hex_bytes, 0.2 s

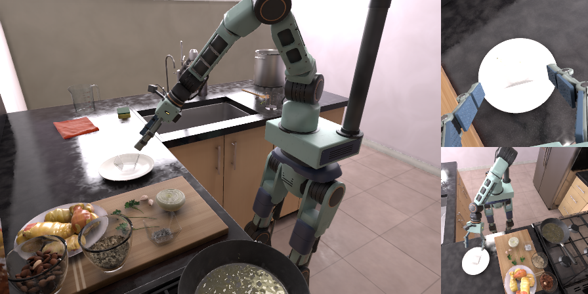R -277 435 927, -66 75 -6, -9 0 100, 104. Camera 562, 0 45 89, 100 -1 0

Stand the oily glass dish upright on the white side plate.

done
